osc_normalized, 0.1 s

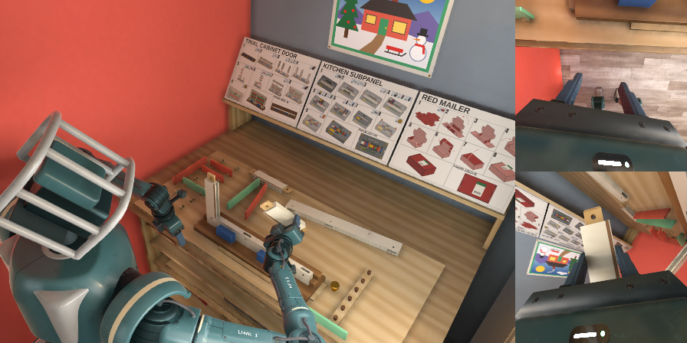R 605 -178 239, 89 40 -22, -44 63 -64, 49. L 405 135 130, 25 -1 -97, -17 -98 -4, 66. Base. Camera -204 -673 1154, 63 49 -61, 63 -78 3

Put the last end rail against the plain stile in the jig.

[-0.010, -0.029, -0.027, 0.073, 0.056, -0.075, 0.28, 0.000, 0.000, 0.000, 0.000, 0.000, 0.000, -0.20, 0.000, 0.000, 0.000]
